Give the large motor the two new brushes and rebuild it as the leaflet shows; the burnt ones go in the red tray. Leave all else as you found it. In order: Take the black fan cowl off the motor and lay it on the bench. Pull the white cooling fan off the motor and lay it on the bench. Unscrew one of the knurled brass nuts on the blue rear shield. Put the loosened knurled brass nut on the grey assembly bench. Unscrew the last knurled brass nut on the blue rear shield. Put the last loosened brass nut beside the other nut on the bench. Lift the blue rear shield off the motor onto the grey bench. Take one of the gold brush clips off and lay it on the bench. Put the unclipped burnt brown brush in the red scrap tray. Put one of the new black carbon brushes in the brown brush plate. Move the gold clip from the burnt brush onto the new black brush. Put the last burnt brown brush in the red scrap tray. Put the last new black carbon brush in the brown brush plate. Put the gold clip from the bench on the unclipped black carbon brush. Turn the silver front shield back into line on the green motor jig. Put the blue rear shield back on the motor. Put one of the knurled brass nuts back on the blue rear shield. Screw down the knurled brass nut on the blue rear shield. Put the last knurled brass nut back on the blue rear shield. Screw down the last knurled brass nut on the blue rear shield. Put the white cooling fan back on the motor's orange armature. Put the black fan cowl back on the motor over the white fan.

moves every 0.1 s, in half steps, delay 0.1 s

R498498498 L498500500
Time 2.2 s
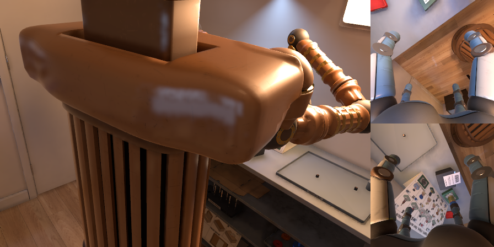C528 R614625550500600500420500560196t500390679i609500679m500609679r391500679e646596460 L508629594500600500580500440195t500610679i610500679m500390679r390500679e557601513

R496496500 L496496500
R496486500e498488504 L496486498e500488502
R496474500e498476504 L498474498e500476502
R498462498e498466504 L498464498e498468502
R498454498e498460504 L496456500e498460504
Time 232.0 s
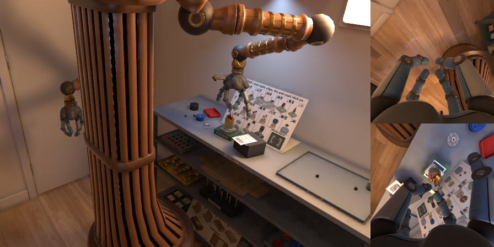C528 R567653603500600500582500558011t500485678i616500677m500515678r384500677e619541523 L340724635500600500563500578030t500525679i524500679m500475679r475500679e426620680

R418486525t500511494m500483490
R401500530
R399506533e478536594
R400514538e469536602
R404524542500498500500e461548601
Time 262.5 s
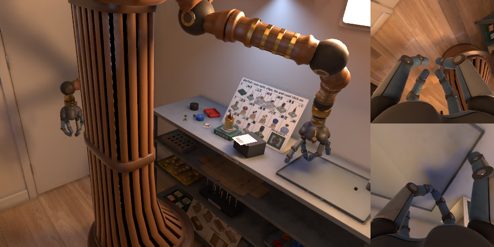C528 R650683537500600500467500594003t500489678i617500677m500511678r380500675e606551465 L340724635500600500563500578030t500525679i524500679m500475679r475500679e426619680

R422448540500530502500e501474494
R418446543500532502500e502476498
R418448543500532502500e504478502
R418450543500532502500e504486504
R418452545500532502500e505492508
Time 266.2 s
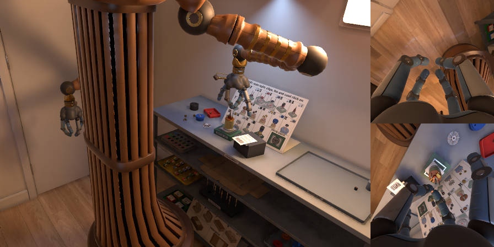C528 R569653603500600500582500558003t500489678i615500677m500511678r385500677e615566511 L340724635500600500563500578030t500525679i524500679m500475679r475500679e426619680

R502548500
R500552500e492524503
R498544498e494518503
R500528498
R500512496
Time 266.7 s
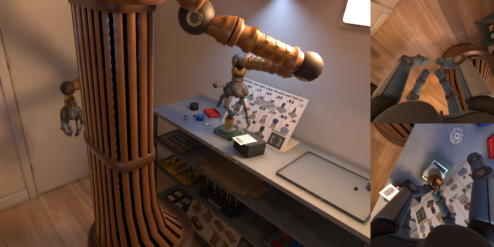C528 R569665604500600500582500558003t500489678i615500677m500511678r385500677e613572512 L340724635500600500563500578030t500525679i524500679m500475679r475500679e426619680

hold
hold
R498500498
hold
hold
R500502498t500512493m500483490
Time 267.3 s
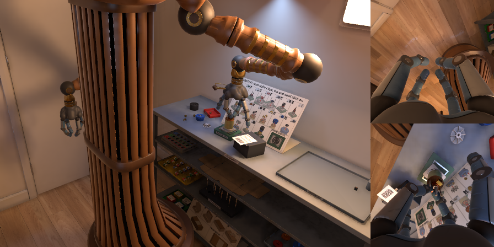C528 R569667603500600500582500558003t500489678i615500677m500511678r385500677e613573512 L340724635500600500563500578030t500525679i524500679m500475679r475500679e426619680

R500504498
R498504498m500482489
hold
R496500496
R497500494
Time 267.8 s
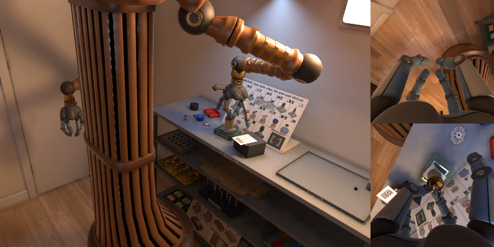C528 R569668603500600500582500558003t500489678i615500677m500511678r385500677e612574512 L340724635500600500563500578030t500525679i524500679m500475679r475500679e426619680

R497500494
R496500496
R498502498
R500502498
R502504498
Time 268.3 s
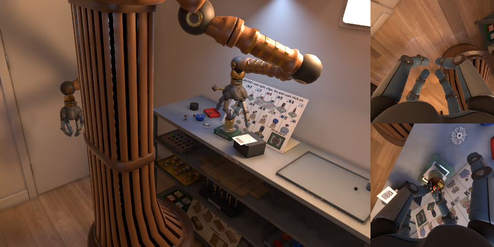C528 R568668603500600500582500558003t500489678i615500677m500511678r385500677e612574511 L340724635500600500563500578030t500525679i524500679m500475679r475500679e426619680

R502504500
R500502500
hold
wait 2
R500498496t500509495m500486492
Rt500503498m500495497
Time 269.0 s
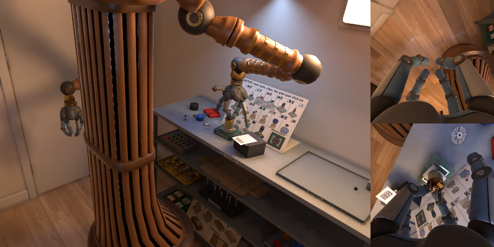C528 R569669603500600500582500558003t500489678i615500677m500511678r385500677e612575512 L340724635500600500563500578030t500525679i524500679m500475679r475500679e426619680

R498498498t500499500m500501500
Rt500499500m500501500
Rt500498500m500502500
Rt500498499m500502499
Rt500494500i506500497m500506500r494500497
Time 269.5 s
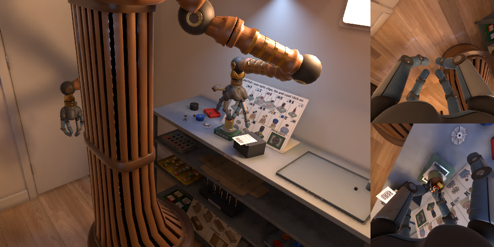C528 R569669603500600500582500558008t500486678i615500677m500513679r385500677e612574511 L340724635500600500563500578030t500525679i524500679m500475679r475500679e426619680

Rt500492500i517500491m500509500r483500491
Rt500493501i523500486r477500486
Rr482500488
Ri514500490r486500490
Ri509500493r491500493
